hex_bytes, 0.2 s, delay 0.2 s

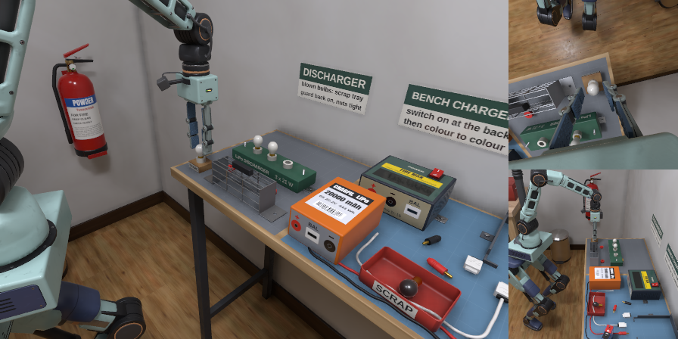R -133 344 745, 0 100 -1, -70 1 72, 46. Base. Camera 417, 1 49 87, 100 -3 0

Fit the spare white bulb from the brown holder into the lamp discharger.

803800806800800800AB6800800800
